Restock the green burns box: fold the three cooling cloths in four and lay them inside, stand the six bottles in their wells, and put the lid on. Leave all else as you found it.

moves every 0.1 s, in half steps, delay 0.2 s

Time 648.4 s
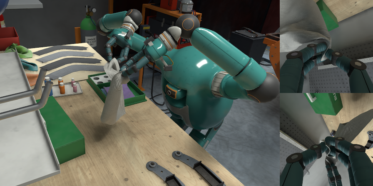C531 R481589462466553423576565511000t500495643i512505645m488507645e462586565 L496582419424564488499481402000t500506643i512492646m488493645e602582405

R507480502513490517500 L500526500507512499500
R508482501513490517500 L501526502507512499500
R507482499513490517500 L501526502507510499500
R507482499513490517500 L500526503507510499500
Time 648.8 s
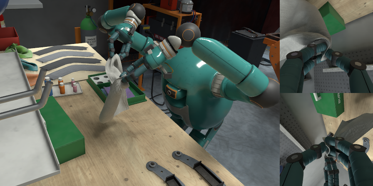C531 R482584462464557426565572523000t500495643i512505645m488507645e465582562 L496587419424565499490487401000t500505643i512492646m488493645e604586404

R507482499513490517500t500507497 L500528503509512498500
R506484501513492517500 L501528504509512498500
R506484501513492517500 L501528504507512499500e508510497
R507484499513490517500e515478491 L501528504507512499500e508508497
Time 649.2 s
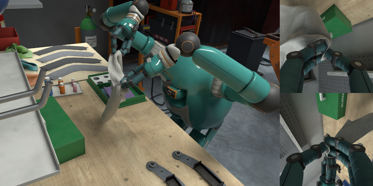C531 R484581462462559429553577536000t500495643i512505645m488507645e467578559 L496593420425565509482493402000t500505643i512492646m488493645e606589402

R507484499513490517500 L501528504507512499500
R506484501512492516500 L499528506507512499500
R504486499511494511500 L498530507506512501500
R504484499 L497530512504514502500
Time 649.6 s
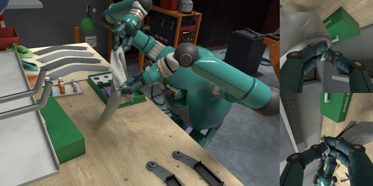C531 R485577462458561433538579548000t500495643i512505645m488507645e471573556 L496600421426564521472499404000t500505643i512492646m488493645e607593401

R504486499 L493532521502514503500
R503486500502500499500 L489532529502512503500
R503486500 L484532535504512505500
R503486500 L482534542502514506500
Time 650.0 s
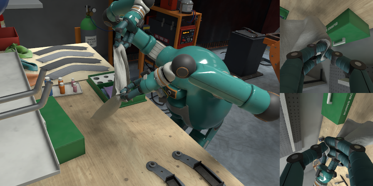C531 R486574462457562434534578552000t500495643i512505645m488507645e472571555 L496606424428563529464501407000t500505643i512492646m488493645e607595400

R504488499502500499500 L480534543501514504500
R503488498 L482532542502512503500
R502490499 L482530539502510503500
R500492500500500500500m500492497 L487524533501508504500
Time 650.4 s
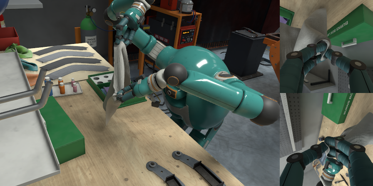C531 R487571462458564435535577554000t500496643i512505645m488507645e474569554 L491614434429559538454501411000t500505643i512492646m488493645e603600399

R501492502 L490520523501506502500
L495512509
R501496502500500500500t500507497
L502504499
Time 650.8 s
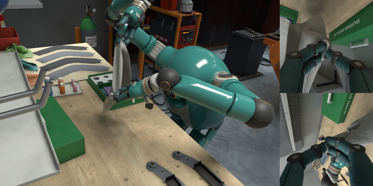C531 R487570462458564436535577554000t500496643i512505645m488508646e474569553 L488618441430557543449501414000t500505643i512491646m488493645e600601398

Ri500493498
Rm500491496
hold
Rt500508496i500492497m500490496
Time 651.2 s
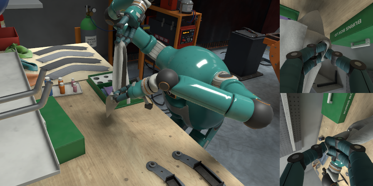C531 R487570462458564436535577554000t500496643i512506645m488508646e474569553 L488618441430557543449501414000t500505643i512491646m488493645e600601398

hold
hold
hold
hold
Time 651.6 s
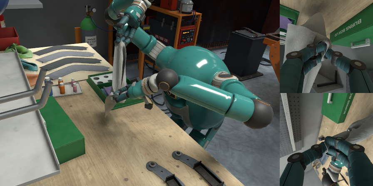C531 R487570462458564436535577554000t500496643i512505646m488508646e474569553 L488618441430557543449501414000t500505643i512491646m488493645e600601398

hold
hold
hold
hold
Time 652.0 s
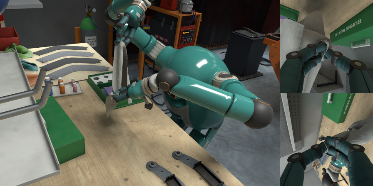C531 R487570462458564436535577554000t500496644i512505646m488507646e474569553 L488618441430557543449501414000t500505643i512491646m488493645e600601398

hold
hold
hold
L500502500497500500500m500506498
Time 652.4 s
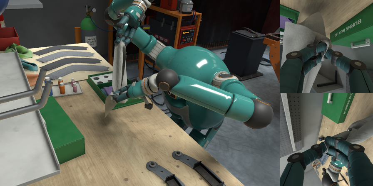C531 R487570462458564436535577554000t500496644i512505646m488507646e474569553 L488618441430557543449501414000t500505643i512491646m488493645e600601398

L498498501t500496498i500506497m500503499
L500498503t500509501i500494500m500492501
L500498503t500518502i500487500m500485501
R500498500 Lt500519502i500485500m500484501
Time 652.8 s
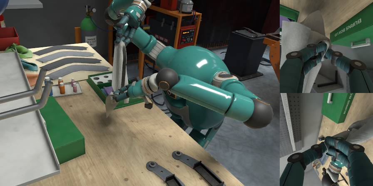C531 R487570462458564436535577554000t500496644i512505646m488507646e474569553 L488617441430557542449501414000t500506643i512491646m488492645e599601399

Lm500489501
L500498500t500505501i500495501
Lt500501500m500499500
hold
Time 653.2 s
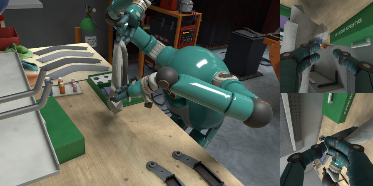C531 R487569462458564436535577554000t500496644i512505646m488507646e474569553 L488617441430558542449500414028t500523645i512478646m488478646e599601399

hold
Lt500502500i500498499m500498500
Lt500505500i500495499m500495500
hold
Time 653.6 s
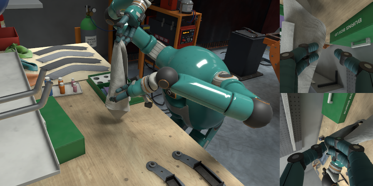C531 R487569462458564436535577554000t500496644i512505646m488507646e474569553 L488617441430558542449500414030t500524645i512477647m488477646e599601399

hold
hold
hold
hold
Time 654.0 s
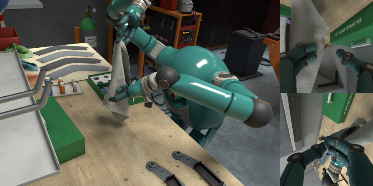C531 R487569462458564436535577554000t500496644i512505646m488507646e474569553 L488617441430558542449500414039t500529645i512473646m488473646e599601399

L506498495m500499500
L511496489t500502500i500498500m500498500
L517494482
L518494478t500502500i500498500m500498500
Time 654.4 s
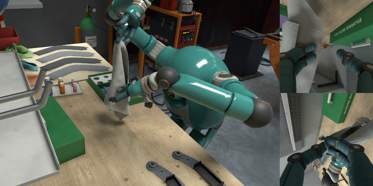C531 R487569462458564436535577554000t500496644i512505646m488507646e474569553 L489617441430558542449500414040t500529645i512472646m488472646e601601399

L518496478501504502500
L518500481504508505500t500502500i500498500m500498500
L517504479506514505500
L514504482509520508500
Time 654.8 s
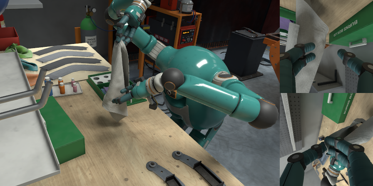C531 R487569462458564436535577554000t500496644i512505646m488507646e474569553 L492616437430557543448500415044t500531645i512470646m488470646e604601398

L512508483510522510500m500499500
L512512483509522511500t500501500i500499500m500499500e502522496
L510514487509522511500
L509516488510522510500t500501500m500499500
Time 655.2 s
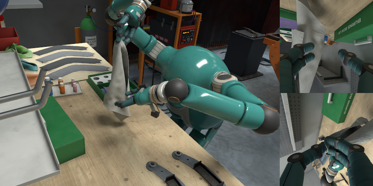C531 R487569462458564436535577554000t500496644i512505646m488507646e474569553 L496617433433550555437502422047t500532645i512469646m488469646e607606397

L505518491509520508500
L502518493506518508500
L500514497505514506500
L500512500504510505500
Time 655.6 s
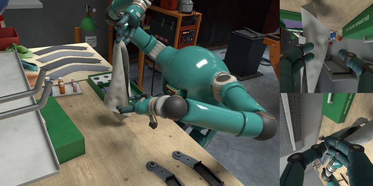C531 R487569462458564436535577554000t500496644i512505646m488507646e474569553 L498620431440542568425501433048t500533645i512468646m488468646e606612396

hold
hold
hold
hold
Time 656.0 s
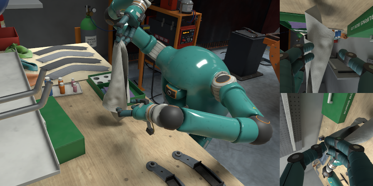C531 R487569462458564436535577554000t500496644i512505646m488507646e474569553 L498622430444537574420500439048t500533645i512468646m488468646e604616396

hold
hold
hold
hold
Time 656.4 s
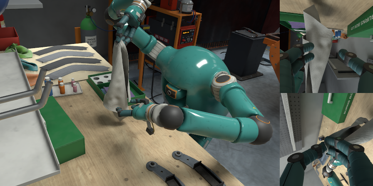C531 R487569462458564436535577554000t500496644i512505646m488507646e474569553 L498622430444538574420500439048t500533645i512468646m488468646e604616396

hold
hold
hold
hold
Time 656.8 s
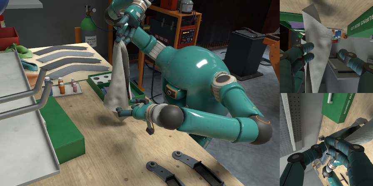C531 R487569462458564436535577554000t500496644i512505646m488507646e474569553 L498622431444538574420500439048t500533645i512468646m488468646e604616396

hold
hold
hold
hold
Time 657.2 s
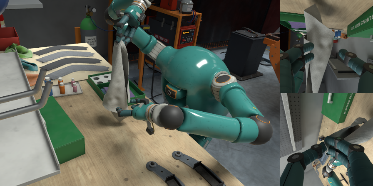C531 R487569462458564436535577554000t500496644i512505646m488507646e474569553 L498622430444538574420500439048t500533645i512468646m488468646e604616396

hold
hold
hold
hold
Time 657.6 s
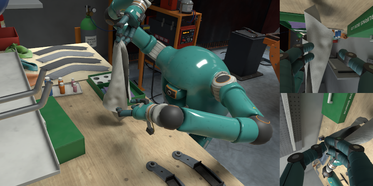C531 R487569462458564436535577554000t500496644i512505646m488507646e474569553 L498622430444538574420500439048t500533645i512468646m488468646e604616396

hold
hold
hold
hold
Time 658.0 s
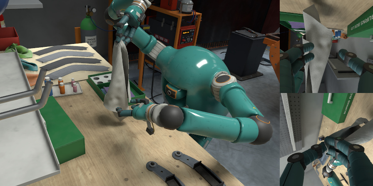C531 R487569462458564436535577554000t500496644i512505646m488507646e474569553 L498622430444538574420500439048t500533645i512468646m488468646e604616396

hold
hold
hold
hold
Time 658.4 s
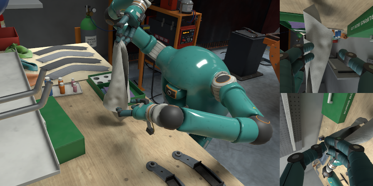C531 R487569462458564436535577554000t500496644i512505646m488507646e474569553 L498622430444538574420500439048t500533645i512468646m488468646e604616396

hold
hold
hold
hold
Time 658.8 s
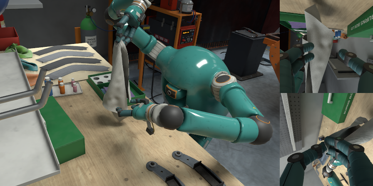C531 R487569462458564436535577554000t500496644i512505646m488507646e474569553 L498622430444538574420500439048t500533645i512468646m488468646e604616396

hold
R497500500500498500500 L501500502502500499500
R497500500500496500500 L500500503
R494500499500492500500 L501500504502500499500
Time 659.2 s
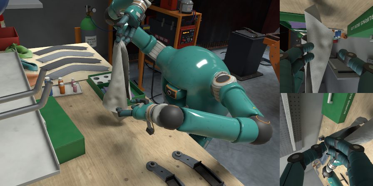C531 R487569462458564436535577554000t500496644i512505646m488507646e474569553 L498622431444538574420500439048t500533645i512468646m488468646e604616396

R493500498500490500500 L501498507502500499500
R490500497500488500500 L502498509503500498500
R490500497500488500500 L502498509504500499500t500499500
R490500497500488500500 L502500509504500499500
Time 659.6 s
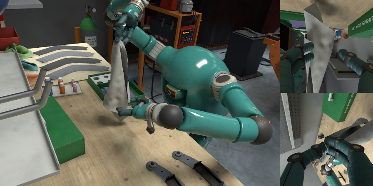C531 R486570462462564433531577556000t500496644i512505646m488507646e473570554 L498622432444537574420502439048t500533645i512468646m488468646e604616396

R490500497500488500500 L502498509503500498500
R490500497500486500500 L502498509503498498500i500500501m500501500
R489500499500486500500 L502498509503498498500m500500501
R489500496500488500500 L502498509503500498500t500496500i500503500m500503500
